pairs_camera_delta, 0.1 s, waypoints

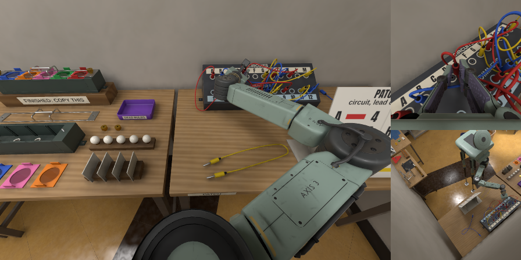R 222 -269 699, 50 -50 71, 77 64 -9, 15. Base. Head -2 47. Camera 1312, 0 -68 -73

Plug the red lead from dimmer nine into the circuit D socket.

position x=-7 y=-6 z=-4 rotation rx=+0.1 ry=+0.0 rz=+0.0 grip=-14 | base forward=+0 left=+0 turn_left=+0.0 | head pan=+0.5 tilt=-0.1
